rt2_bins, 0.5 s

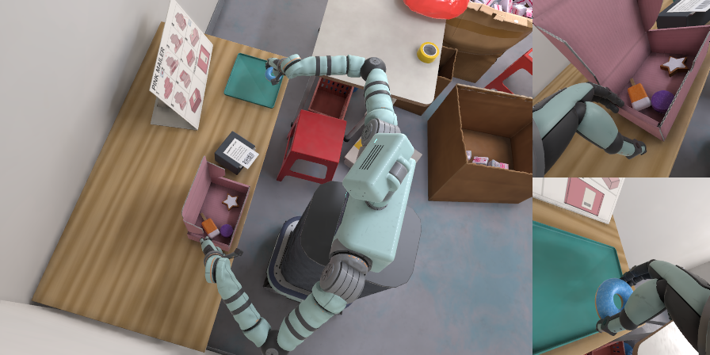R 484 -522 891, 0 -1 -100, 74 -68 1, 63, tips 13 2 105, 17 77 105, 3 78 105. L 444 222 890, -21 -23 -95, -90 42 10, 60, tips 13 -3 104, 18 -76 104, 3 -75 105. Base. Camera 303 481 2380, 4 -36 -93, -94 -32 8

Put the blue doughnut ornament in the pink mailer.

0 117 220 137 128 128 162 103 128 128 128 128 128 128 128 128 128 128 128 128 128 128 128 62 128 128 128 128 128 129 128 128 128 128 128 128
